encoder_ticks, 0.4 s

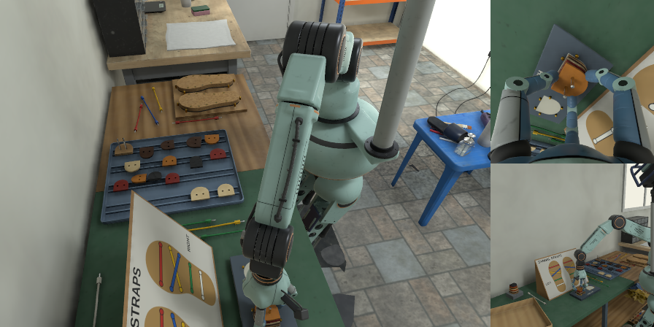R joints -54 55 77 -4 44 58, 337 501 54, -2 2 -100, 100 -1 -2, 44, tips 0 -32 146, 27 15 146, -24 14 146. Torso joints 311. Base. Camera 460 800 797, -18 -70 -69, -97 24 0
1431,2675,2928,2006,2550,2704,44,0,-32,146,27,15,146,-24,14,146,311,0,0,2048

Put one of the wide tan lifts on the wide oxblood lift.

1431,2677,2928,2006,2547,2704,52,0,-36,146,31,18,146,-28,16,146,311,0,0,2048
